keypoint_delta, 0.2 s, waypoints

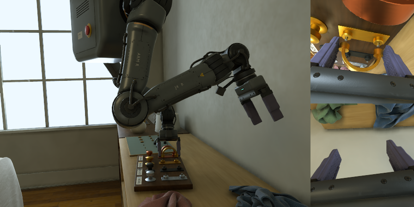R 329 121 714, 39 90 -20, -15 28 95, 94. L 62 378 1211, 1 88 -47, 100 1 5, 89. Base. Camera 448, 0 9 100, 100 3 0

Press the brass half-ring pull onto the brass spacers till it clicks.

R500500500501500500500500500 L500500500491499499511500500 B500500500
